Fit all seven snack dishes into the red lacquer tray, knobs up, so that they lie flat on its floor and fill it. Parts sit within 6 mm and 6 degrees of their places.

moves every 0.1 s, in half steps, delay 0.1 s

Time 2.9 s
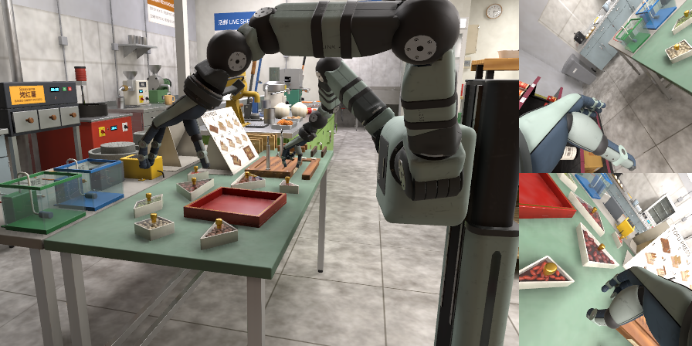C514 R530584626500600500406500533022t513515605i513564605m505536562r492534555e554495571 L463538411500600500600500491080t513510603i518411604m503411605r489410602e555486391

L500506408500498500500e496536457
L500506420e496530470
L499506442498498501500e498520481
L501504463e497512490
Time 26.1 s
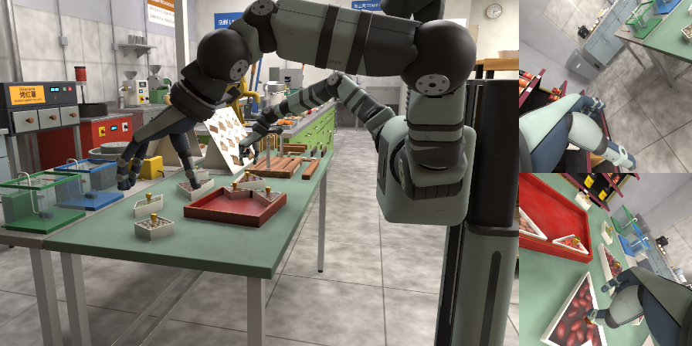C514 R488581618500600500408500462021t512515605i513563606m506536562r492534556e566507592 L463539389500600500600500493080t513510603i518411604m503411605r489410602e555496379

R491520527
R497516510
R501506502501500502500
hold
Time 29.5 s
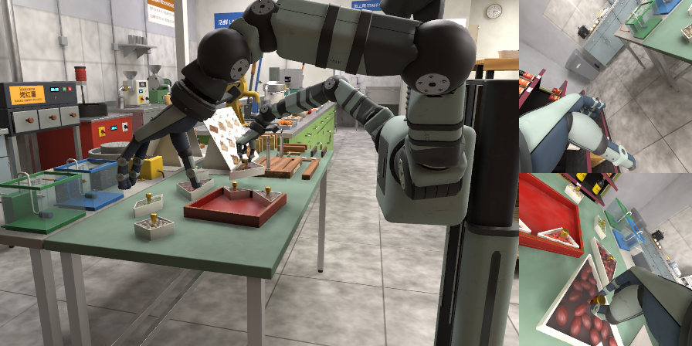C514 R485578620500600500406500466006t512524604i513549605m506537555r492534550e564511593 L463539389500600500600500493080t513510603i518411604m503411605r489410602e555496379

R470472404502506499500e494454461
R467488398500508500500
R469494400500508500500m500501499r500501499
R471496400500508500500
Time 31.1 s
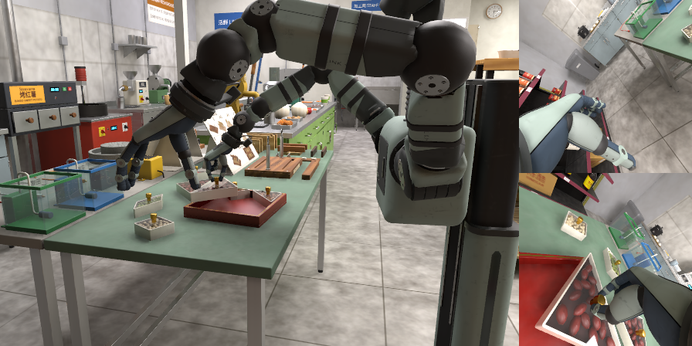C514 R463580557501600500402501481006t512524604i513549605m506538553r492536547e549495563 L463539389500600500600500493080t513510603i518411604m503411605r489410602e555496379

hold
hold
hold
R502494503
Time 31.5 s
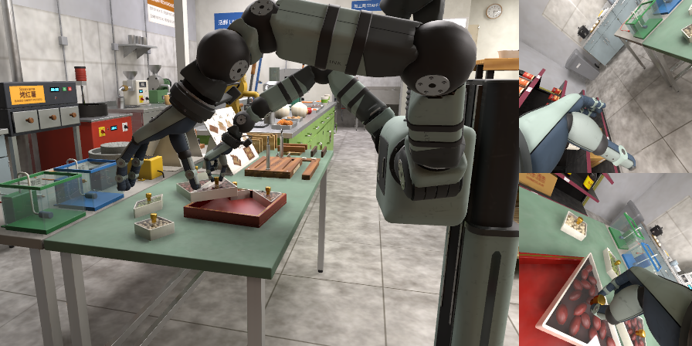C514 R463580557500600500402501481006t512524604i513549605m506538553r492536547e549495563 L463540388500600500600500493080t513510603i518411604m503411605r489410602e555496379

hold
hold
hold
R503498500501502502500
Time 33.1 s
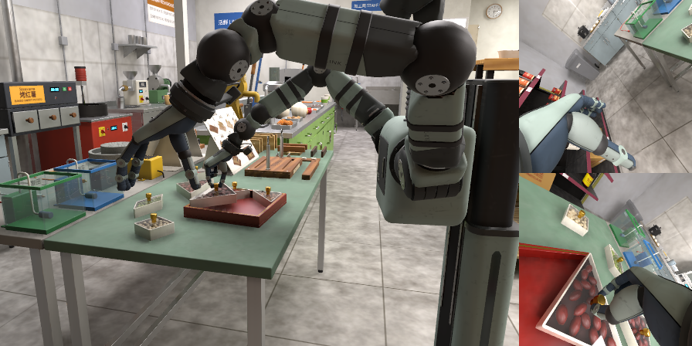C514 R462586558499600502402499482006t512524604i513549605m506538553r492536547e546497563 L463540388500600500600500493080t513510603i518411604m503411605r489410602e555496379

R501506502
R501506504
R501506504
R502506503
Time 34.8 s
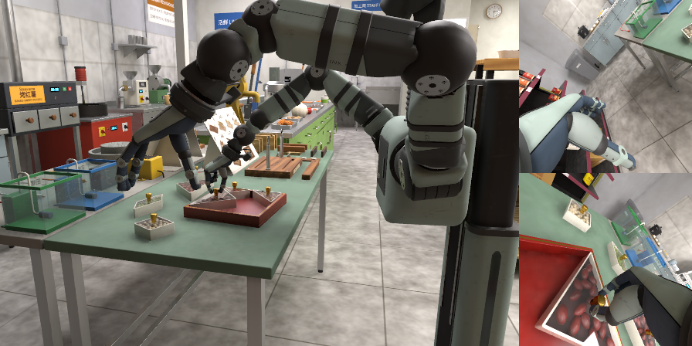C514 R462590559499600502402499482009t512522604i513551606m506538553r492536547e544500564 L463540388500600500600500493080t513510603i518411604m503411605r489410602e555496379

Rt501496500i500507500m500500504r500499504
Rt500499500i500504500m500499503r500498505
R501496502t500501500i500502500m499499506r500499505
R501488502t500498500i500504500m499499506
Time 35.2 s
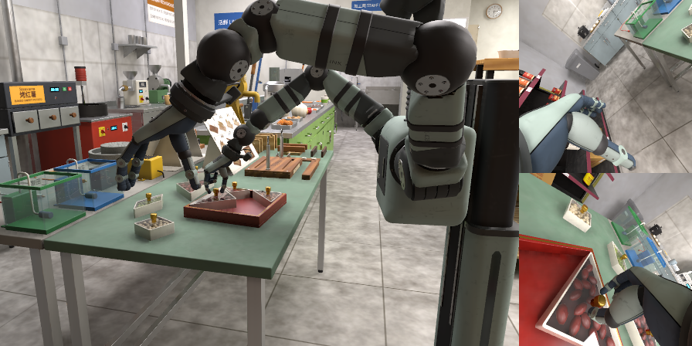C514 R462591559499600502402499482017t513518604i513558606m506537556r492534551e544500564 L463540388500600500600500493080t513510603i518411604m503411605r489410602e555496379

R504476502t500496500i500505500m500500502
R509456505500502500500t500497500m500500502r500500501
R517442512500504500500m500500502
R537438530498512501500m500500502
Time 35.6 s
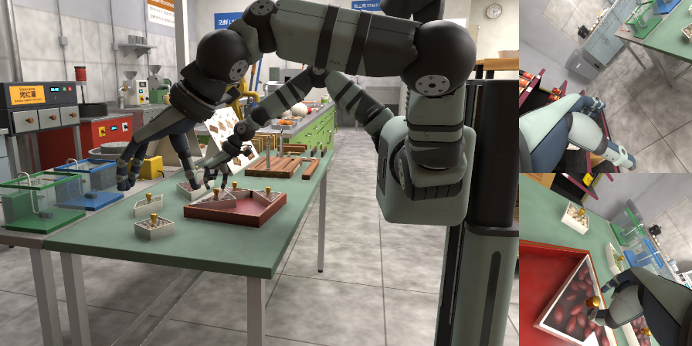C514 R463586559499600502402499482021t512516604i513563606m505536560r492534555e547497563 L463540388500600500600500493080t513510603i518411604m503411605r489410602e555496379

R559444548498520501500
R569452558499524498500
R571458561499526498500
R573462559499526498500
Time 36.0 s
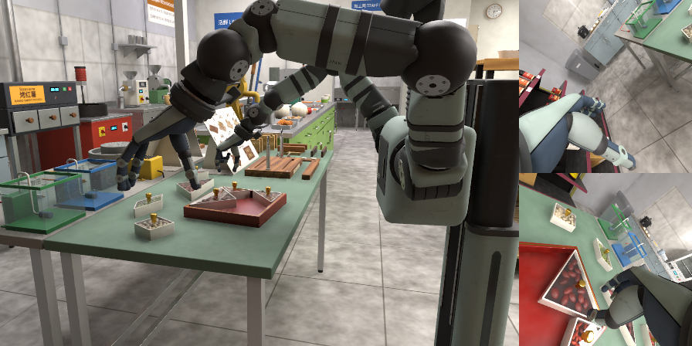C514 R473574568498600501400499495021t512515604i513563606m505536562r492534555e560488566 L463539388500600500600500493080t513510603i518411604m503411605r489410602e555496379

R573464559499526498500e571476518
R573464559500526500500
R572466558500524500500
R563472550499518498500e542474469
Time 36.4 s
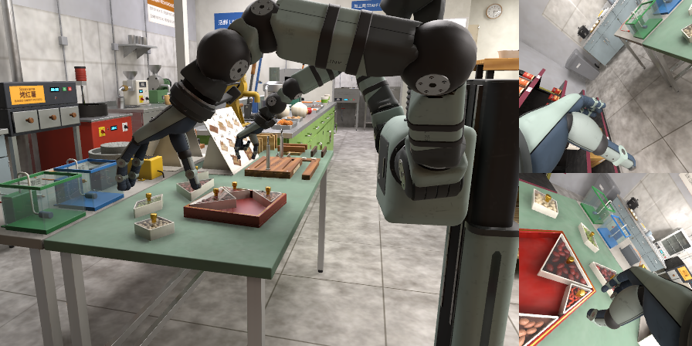C514 R489566580499600500401499515021t512515604i513563606m505536562r492534555e576482570 L463539388500600500600500493080t513510603i518411604m503411605r489410602e555496379

R551478541500512497500e504464425
R535482528500508497500e490472426
R521486517e489486458
R512494508e493496482
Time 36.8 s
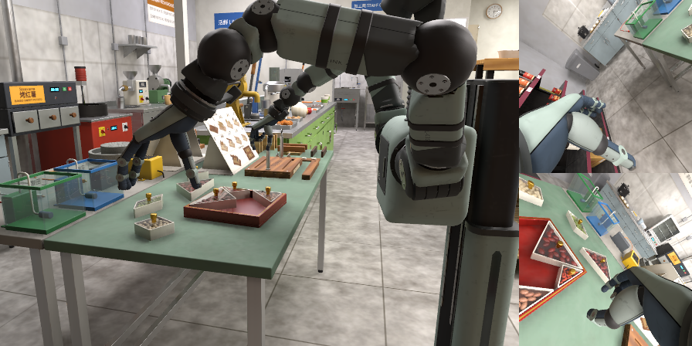C514 R500560589500600500403500525021t512515604i513563606m505536562r492534555e581476559 L463539388500600500600500493080t513510603i518411604m503411605r489410602e555496379

hold
hold
hold
hold
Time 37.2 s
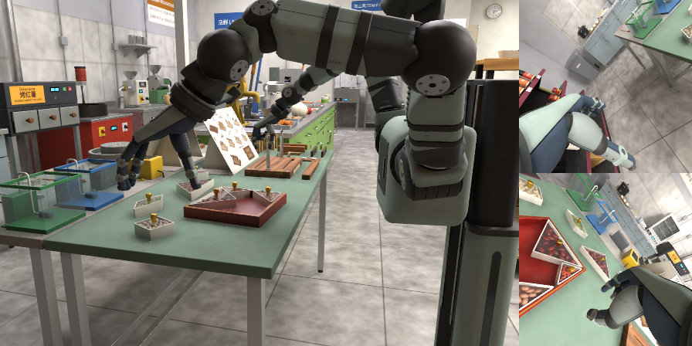C514 R501560590500600500403500525021t512515604i513563606m505536562r492534555e580475557 L463539389500600500600500493080t513510603i518411604m503411605r489410602e555496379

hold
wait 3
B500498503
B498492510
R501500502 B497483522
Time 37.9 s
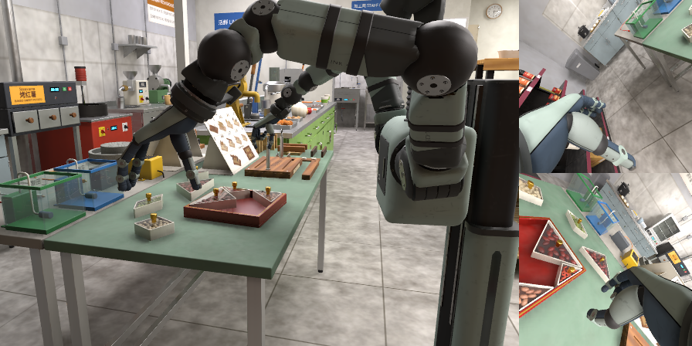C514 R500560590500600500403500525021t512515604i513563606m505536562r492534555e580475557 L463540388500600500600500493080t513510603i518411604m503411605r489410602e555496379

B495473533
B494464544
B493457554
B493451561
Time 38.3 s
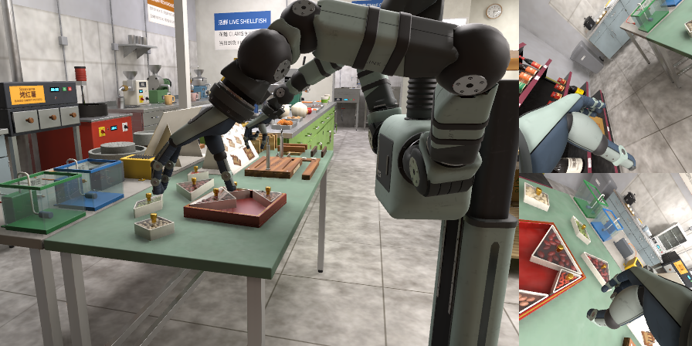C514 R493560590500600500401500514021t512515604i513563606m505536562r492534555e577475565 L479539385500600500600500504080t513510603i518411604m503411605r489410602e569496386

B493446568
B493442573
B492438577
B491437578
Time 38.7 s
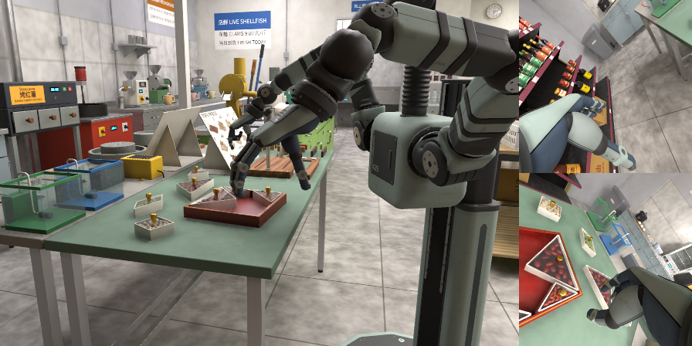C514 R478560587500600500400500493021t512515604i513563606m505536562r492534555e566475580 L507540384500600500597500525080t513510603i518411604m503411605r489410602e594496402

B492438578
B492440576
B492443572
B493447566
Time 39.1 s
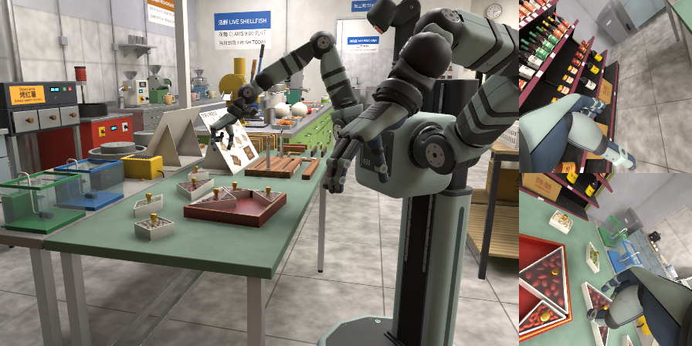C514 R464560582500600500405500470021t512515604i513563606m505536562r492534555e550475594 L538539391500600500588500547080t513510603i518411604m503411605r489410602e619496428

B494453559
B494460550
B495469539
B496477529
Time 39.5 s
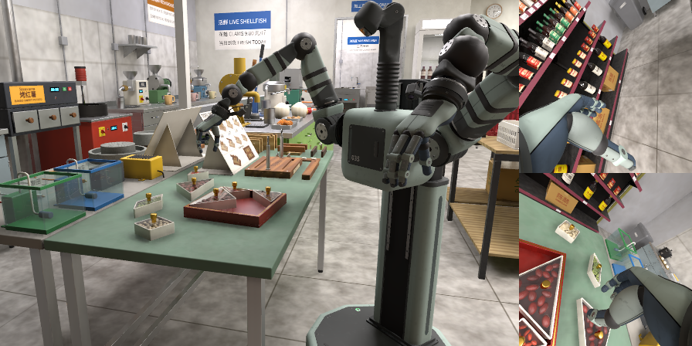C514 R453560576500600500411500454021t512515604i513563606m505536562r492534555e536475602 L559539400500600500579500561080t513510603i518411604m503411605r489410602e633496452

B497486518
B499494507
hold
hold
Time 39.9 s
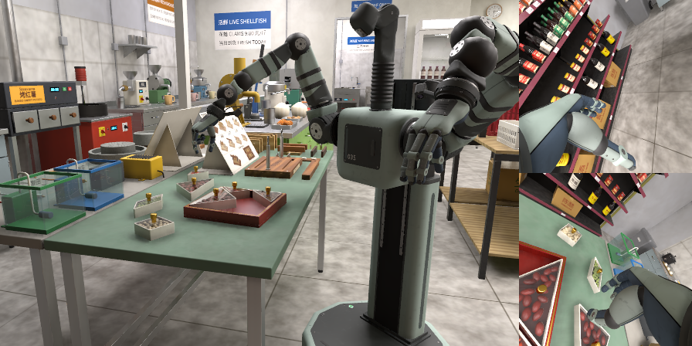C514 R451560573500600500413500450021t512515604i513563606m505536562r492534555e531475605 L564539403500600500577500564080t513510603i518411604m503411605r489410602e637496460

hold
hold
R501500502
R498502494
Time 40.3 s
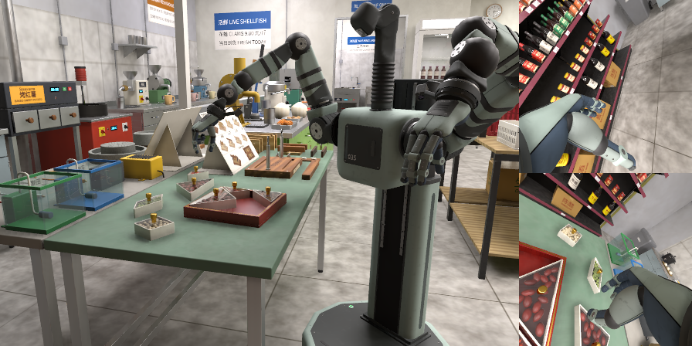C514 R451560573500600500413500450021t512515604i513563606m505536562r492534555e531475605 L565539402500600500577500564080t513510603i518411604m503411605r489410602e637496460

R493504482
R487508464500498500500
R480510447500494500500
R474514429500488500500
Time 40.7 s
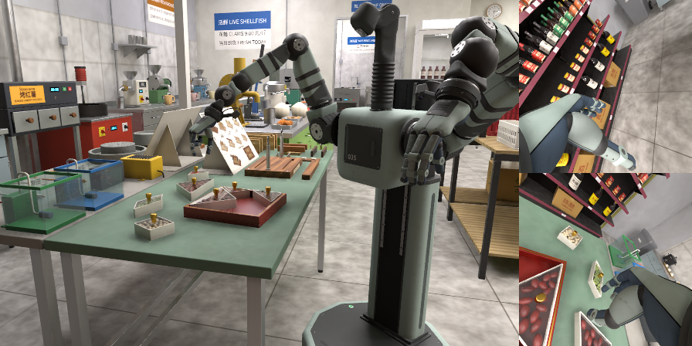C514 R449561567500600500414500449021t512515604i513563606m505536562r492534555e529476602 L565539402500600500577500564080t513510603i518411604m503411605r489410602e637496460

R471518418500486500500
R471520413498484501500
R471518413498482501500
R470518414498482501500
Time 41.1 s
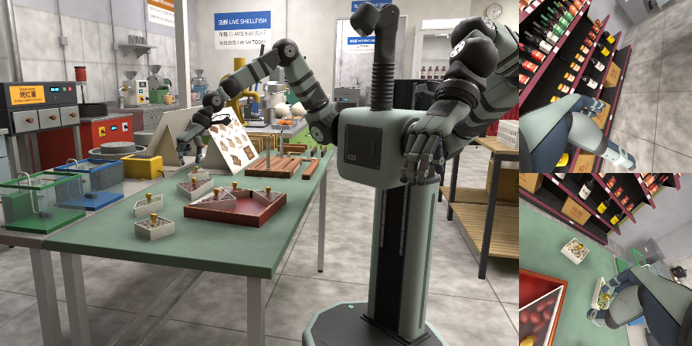C514 R442565549500600500420500440021t512515604i513563606m505536562r492534555e520481593 L564540402500600500577500564080t513510603i518411604m503411605r489410602e637496460

R469518413497484500500
R469518413499484498500
R469518413500482500500
R469520413498482501500
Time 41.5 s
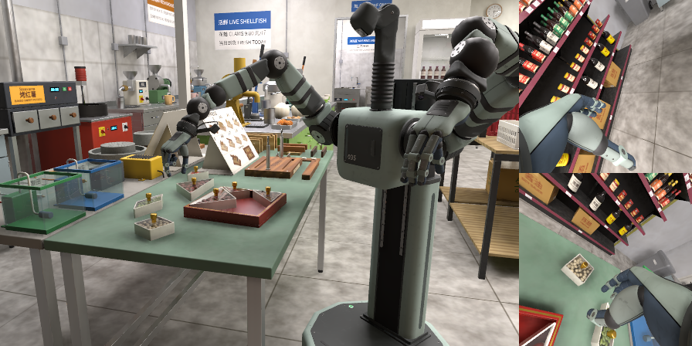C514 R435569530501600500428501430021t512515604i513563606m505536562r492534555e510491582 L565539402500600500577500564080t513510603i518411604m503411605r489410602e637496460

R469520413498482501500
R471526416498484501500
R472532423498486501500
R478542441497490500500
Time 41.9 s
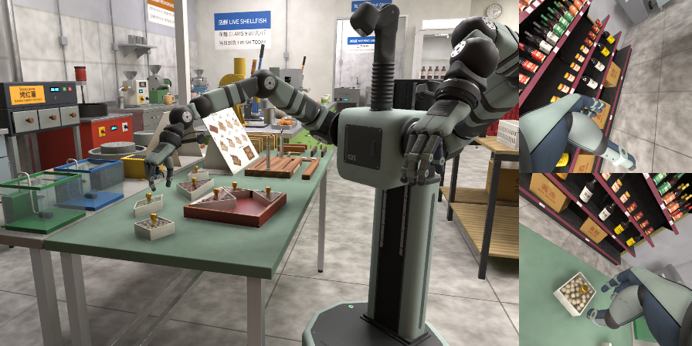C514 R428575511500600501438501422021t512515604i513563606m505536562r492534555e501506572 L565539402500600500577500564080t513510603i518411604m503411605r489410602e637496460

R486546463497494500500
R495536484
R499522498
R501510502
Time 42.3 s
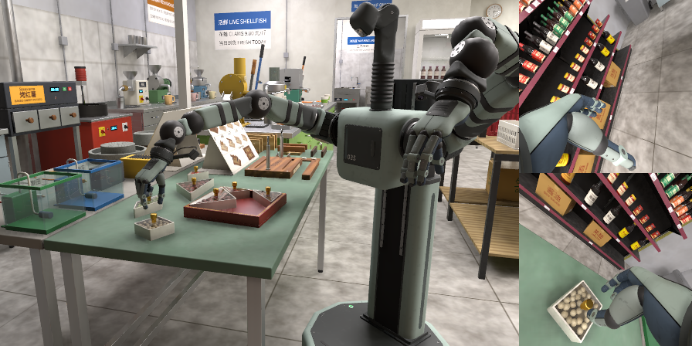C514 R425584503501600500441501419021t512515604i513563606m505536562r492534555e496521566 L564540402500600500577500564080t513510603i518411604m503411605r489410602e637496460

hold
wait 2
R501498504
hold
R502498506
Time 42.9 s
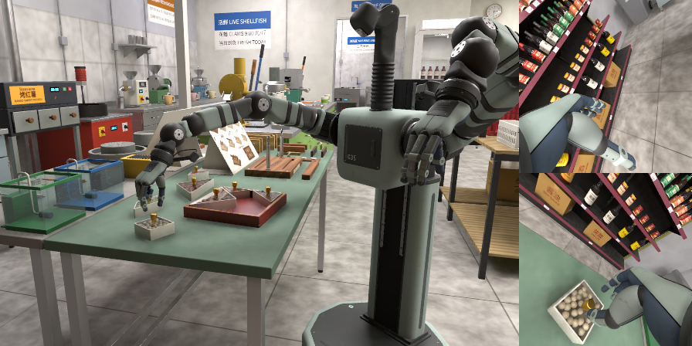C514 R425585503500600500441500419021t512515604i513563606m505536562r492534555e496522565 L565540402500600500577500564080t513510603i518411604m503411605r489410602e637496460

R502498506
hold
hold
R501506504
R501516504t500502500i500498500
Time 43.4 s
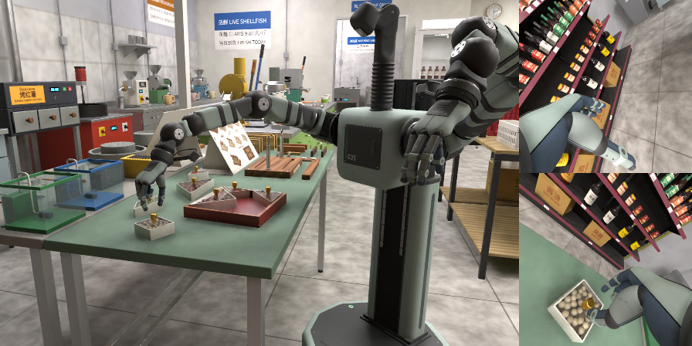C514 R425585503500600500441500419021t512515604i513563606m505536562r492534555e496522566 L565540402500600500577500564080t513510603i518411604m503411605r489410602e637496460

R500524503t500503500i500497500
R500528503t501507499i501492499m500500498r500500499
R500526503t500502500i500498500m500501500r500500501
R501518504t500502500i500497500m500500501r500501500
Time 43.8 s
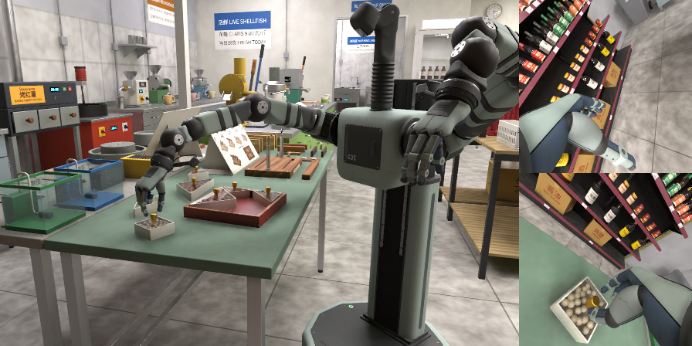C514 R425590503500600500441500419017t513518604i513560605m505536562r492534555e496525565 L565540402500600500577500564080t513510603i518411604m503411605r489410602e637496460

Rt500506499i500494499m500500499r500500499
R502502503t500501500i500497500m500500501r500500501
Rt500503500i500496500r500500501
Rt500502501i500497501m500500501
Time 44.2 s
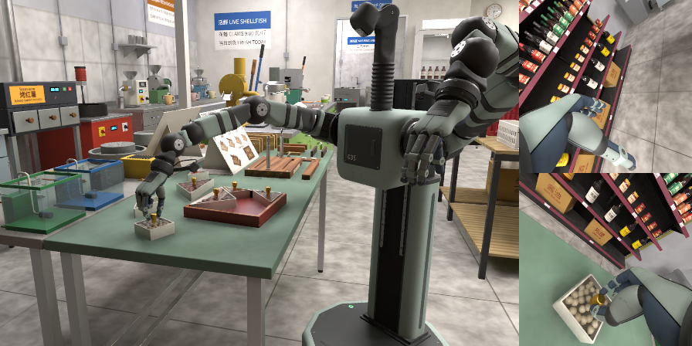C514 R425592504500600500441500419010t513523604i513554605m505536561r492534555e495526565 L565539402500600500577500564080t513510603i518411604m503411605r489410602e637496460

Ri500496500
Rt500504500i500495500
Rt500499500i501494500
Rt500504499i501495499r500500499
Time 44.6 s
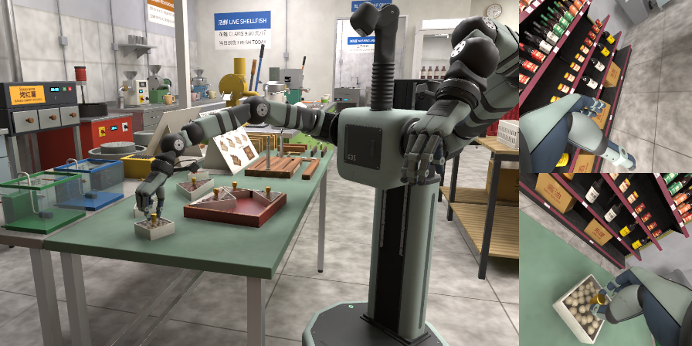C514 R425592504500600500441500419007t513524605i513552606m505537562r492534556e495526565 L565539402500600500577500564080t513510603i518411604m503411605r489410602e637496460

Rt500509498i501492497m500500498r500500498
R502498503t501514496i501489495m500500497r500500497
R502488503
R502472503500498503500t501513496i502489496m500500497r500500498
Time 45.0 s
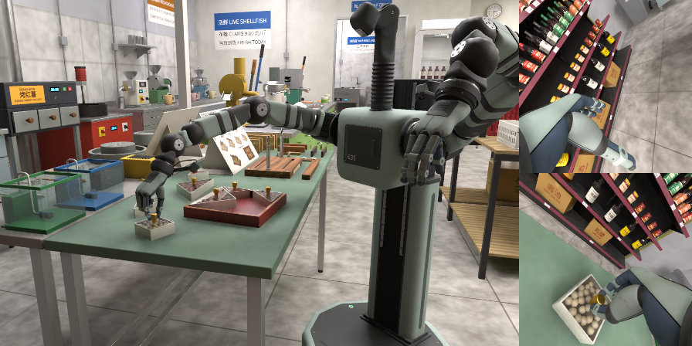C514 R425592504501600500441500419006t513525604i513550605m505537560r492534554e495526565 L565540402500600500577500564080t513510603i518411604m503411605r489410602e637496460

R502446503r500500498
R507424509500498500500t501512497i502488496m500500497r500500498
R525418528500488500500
R547428549500476500500m500500497r500500498
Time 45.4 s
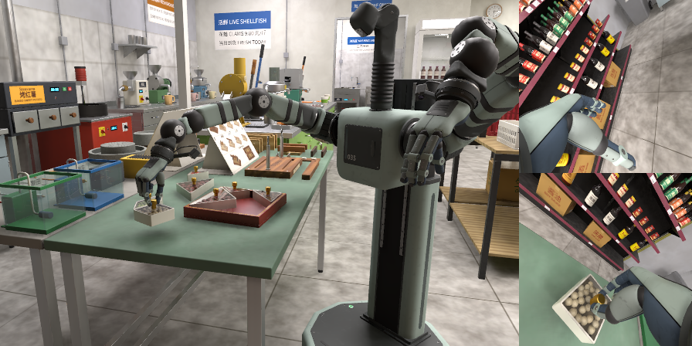C514 R426580504500600500443500418005t513525604i513550605m506537557r492534551e497520566 L564540402500600500577500564080t513510603i518411604m503411605r489410602e637496460

R564452567500466500500
R571476576500458500500
R574494579502454499500m500500498r500501498
R575498581502454499500
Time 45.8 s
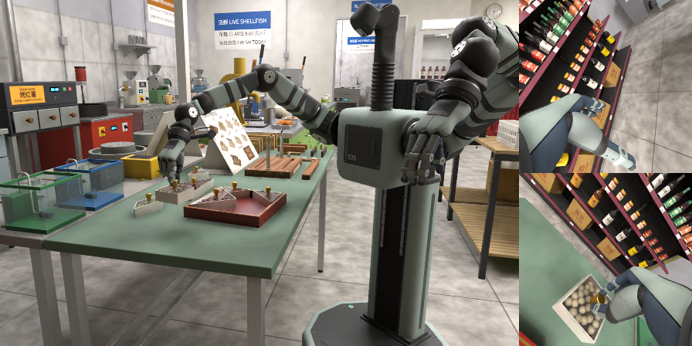C514 R439572519499600500467499406005t513525605i513550605m506537555r492534549e502502578 L565539402500600500577500564080t513510603i518411604m503411605r489410602e637496460

R576500580502454499500
R576500580502452499500
R575500581502454499500m500501499r500501499
R576500583500454500500
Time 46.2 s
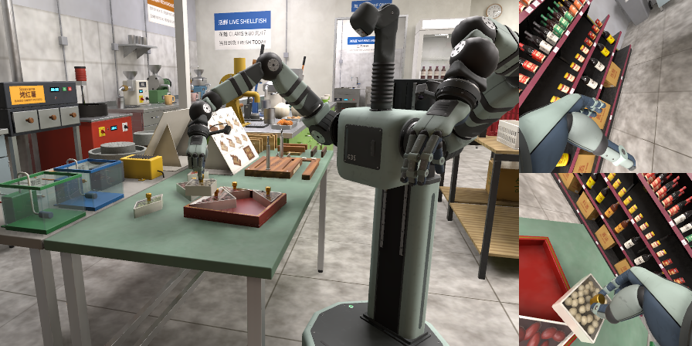C514 R456572535499600500500500400005t513525605i513550605m506537553r492535548e506492588 L565539402500600500577500564080t513510603i518411604m503411605r489410602e637496460

R575500581500454500500
R575500581502454499500
R574502579502456499500
R572506578502460499500
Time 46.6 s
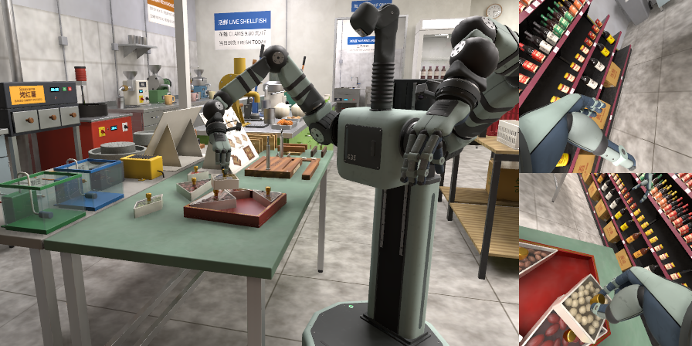C514 R472572552499600499533500406006t512525605i513550605m506538553r492536547e512486596 L564539402500600500577500564080t513510603i518411604m503411605r489410602e637496460

R562520565502470499500
R547534549502484499500
R525536528
R509528511502498499500
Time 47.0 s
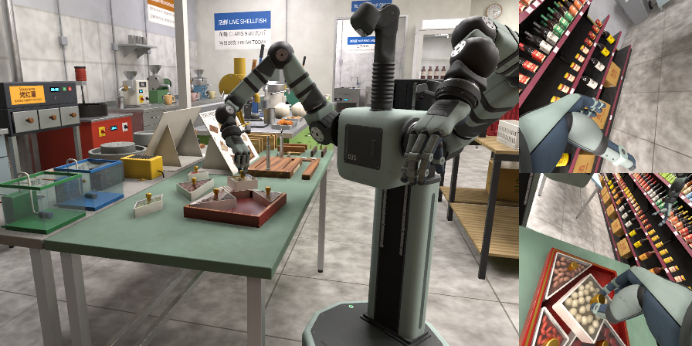C514 R484577564499600499549500413006t513525605i513550605m506538553r492536547e516483598 L565539402500600500577500564080t513510603i518411604m503411605r489410602e637496460

R501516504
hold
hold
hold
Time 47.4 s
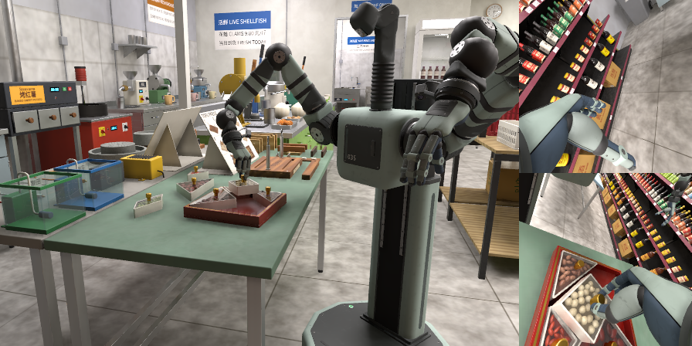C514 R484580565500600500549500413006t512525605i513550605m506538553r492536547e515484596 L564539402500600500577500564080t513510603i518411604m503411605r489410602e637496460

hold
hold
R500498497
hold
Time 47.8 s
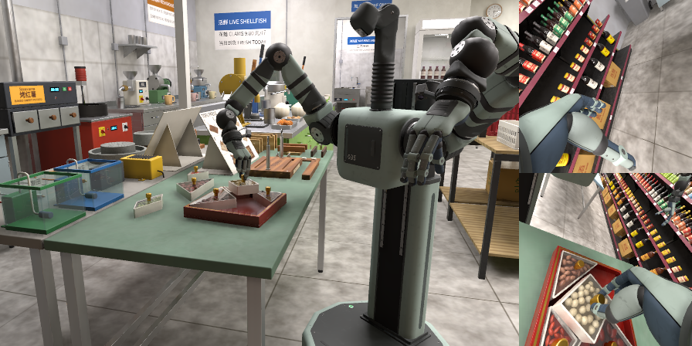C514 R484580565500600500549500413006t512525605i513550605m506538553r492536547e515484596 L564539402500600500577500564080t513510603i518411604m503411605r489410602e637496460

hold
hold
R503500500
R504502499502504499500
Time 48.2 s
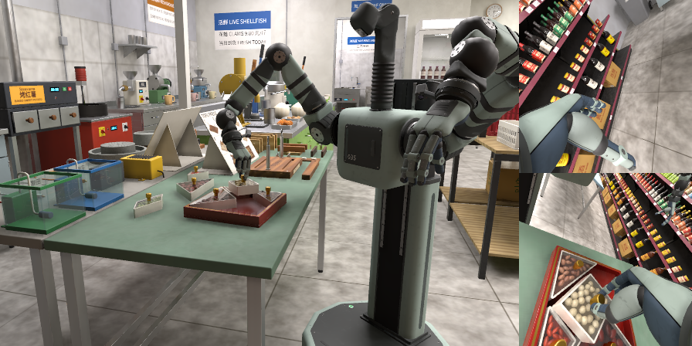C514 R484580564500600500549500413006t512525605i513550605m506538553r492536547e515484596 L564539402500600500577500564080t513510603i518411604m503411605r489410602e637496460

R504502499503506498500
R504502499503506498500
R504504499502504499500
R503506500
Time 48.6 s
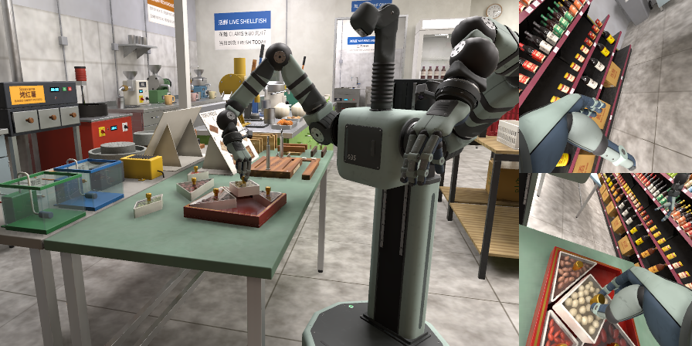C514 R485581564502600502546501411006t512525605i513550605m506538553r492536547e515484595 L564539402500600500577500564080t513510603i518411604m503411605r489410602e637496460

R501508502
R501510502
R501510502
R501508502
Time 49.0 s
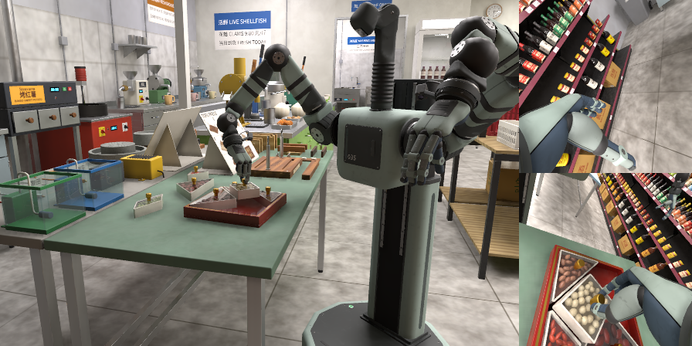C514 R485583564502600502546501411006t512525605i513550605m506538553r492536547e514485595 L564539402500600500577500564080t513510603i518411604m503411605r489410602e637496460

R501508502
R502508503
R501506504
R501508504
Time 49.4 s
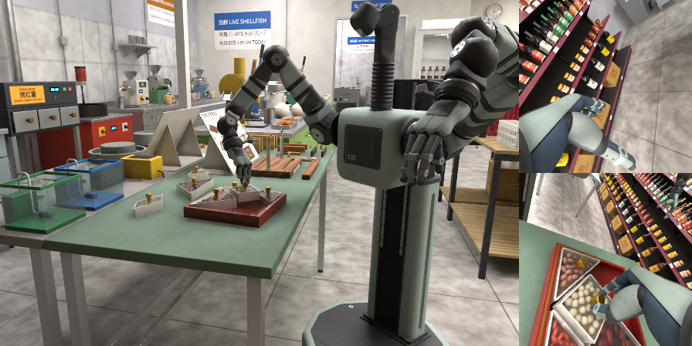C514 R485586564502600502546501411006t512525605i513550605m506538553r492536547e512486594 L564539402500600500577500564080t513510603i518411604m503411605r489410602e637496460

R500508503
R501508502t502513496
R501508502
R502508503
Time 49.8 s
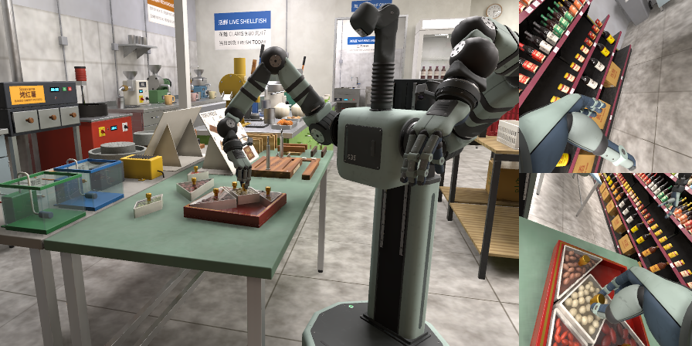C514 R485588564502600502546501411006t513525604i513550605m506538553r492536547e511487593 L564539402500600500577500564080t513510603i518411604m503411605r489410602e637496460

R502508503
R500508503
R501506502
hold
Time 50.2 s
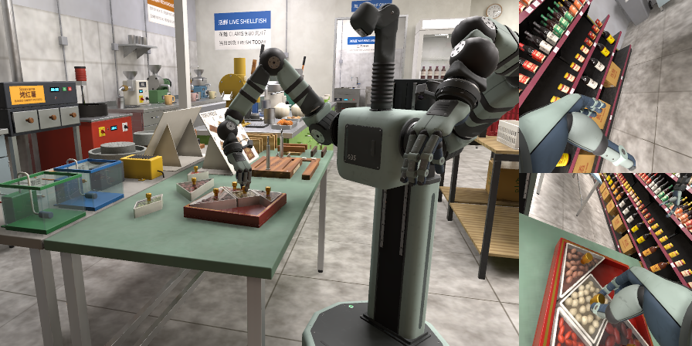C514 R485590564502600502546501411006t513525604i513550605m506538553r492536547e510488593 L564539402500600500577500564080t513510603i518411604m503411605r489410602e637496460

R501500502
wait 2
Rt501506498i501494498
Rt500501500i500499500
Rt500499500i500501500
hold
Rt500499500i500501500
Ri500501500
Rt500495500i499505500
Ri499506500m500500502r500499504
Rt500497500i500505500m500499506
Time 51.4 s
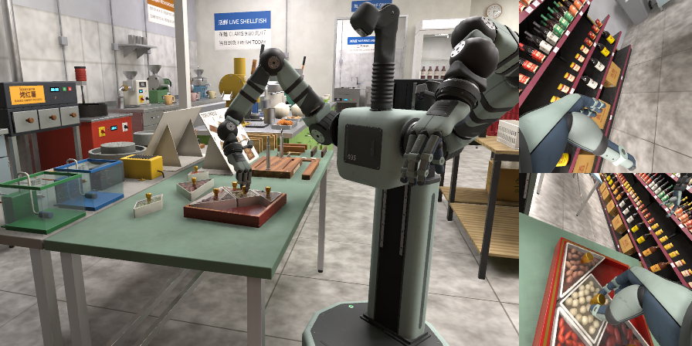C514 R485590564502600502546501411011t512522605i513553606m506538553r492536547e510489593 L564540402500600500577500564080t513510603i518411604m503411605r489410602e637496460

Rt500501500m500499504r500499504
Rm500499506r500499504
Rr500499504
R501494502t500498500i500502500m500500504
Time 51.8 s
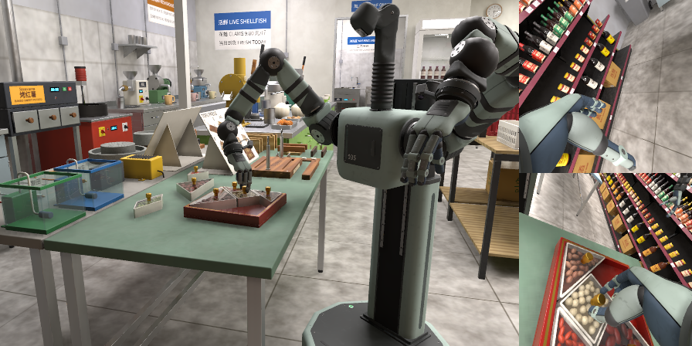C514 R485590564502600502546501411015t512520605i513558606m506537558r492535552e510489593 L565539402500600500577500564080t513510603i518411604m503411605r489410602e637496460

R501486502t500495500i500505500r500500502
R498472504t500495500
R493456511500502500500
R475454523500504500500
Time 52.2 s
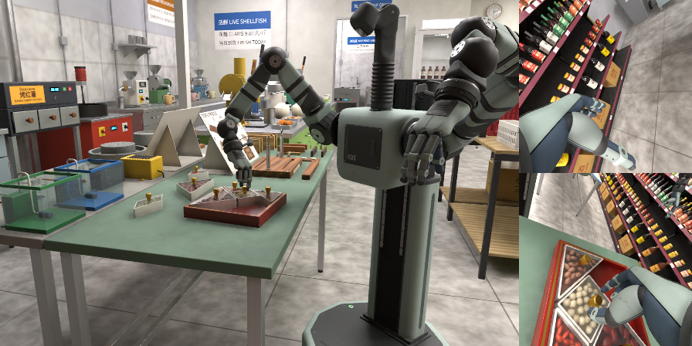C514 R485587564502600502546501411020t512517605i513562606m506537562r492534555e511487594 L564539402500600500577500564080t513510603i518411604m503411605r489410602e637496460

R450466543500506500500
R430482556497508500500
R423494561497510500500
R425498563498512501500
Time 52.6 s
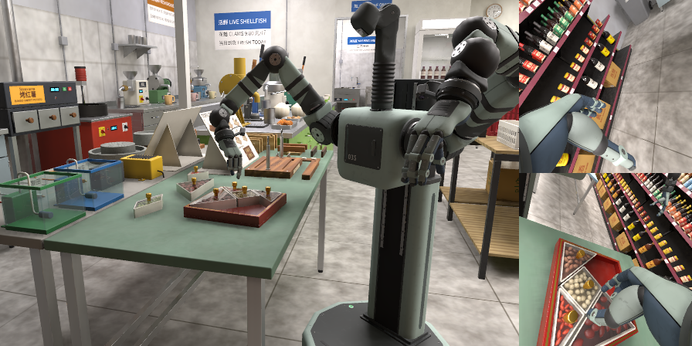C514 R475580572502600501542501409022t512515605i513563606m506537562r492534555e510487602 L565540402500600500577500564080t513510603i518411604m503411605r489410602e637496460

R426498561498512501500
R427498559498512501500
R425498560500512503500
R425498560500512503500
